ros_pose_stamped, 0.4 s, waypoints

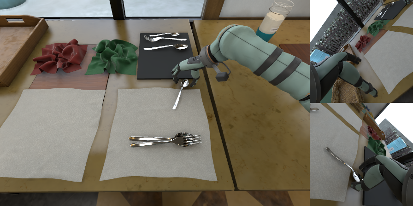R 622 -103 18, 0 0 -100, 38 93 0, 42, tips 12 12 104, 17 66 105, 4 66 105. L 345 442 186, 0 0 -100, -100 0 0, 81, tips 13 10 103, 18 -89 104, 3 -89 105. Base. Head 0 35. Camera 258 1 421, 56 0 -83, 0 -100 0
right_pose: {position: {x: 0.6220, y: -0.1027, z: 0.0176}, orientation: {x: -0.191, y: -0.982, z: -0.002, w: 0.002}}
right_gripper: {position: 0.0416}
right_thumb: {thumb_x: 0.0124, thumb_y: 0.0122, thumb_z: 0.1043}
right_index: {index_x: 0.0174, index_y: 0.0664, index_z: 0.1052}
right_middle: {middle_x: 0.0036, middle_y: 0.0664, middle_z: 0.1052}
left_pose: {position: {x: 0.3447, y: 0.4422, z: 0.1860}, orientation: {x: 0.707, y: -0.707, z: 0.000, w: 0.001}}
left_gripper: {position: 0.0806}
left_thumb: {thumb_x: 0.0127, thumb_y: 0.0103, thumb_z: 0.1033}
left_index: {index_x: 0.0178, index_y: -0.0890, index_z: 0.1043}
left_middle: {middle_x: 0.0035, middle_y: -0.0895, middle_z: 0.1053}
base: {forward: 0.0000, left: 0.0000, turn_left: 0.000}
head: {pan: 0.001, tilt: 0.618}

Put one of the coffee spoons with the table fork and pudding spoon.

right_pose: {position: {x: 0.6219, y: -0.1024, z: 0.0115}, orientation: {x: -0.191, y: -0.982, z: -0.002, w: 0.002}}
right_gripper: {position: 0.0419}
right_thumb: {thumb_x: 0.0125, thumb_y: 0.0116, thumb_z: 0.1045}
right_index: {index_x: 0.0172, index_y: 0.0657, index_z: 0.1056}
right_middle: {middle_x: 0.0039, middle_y: 0.0670, middle_z: 0.1051}
left_pose: {position: {x: 0.3446, y: 0.4423, z: 0.1860}, orientation: {x: 0.707, y: -0.707, z: -0.001, w: 0.001}}
base: {forward: -0.0001, left: -0.0002, turn_left: 0.000}
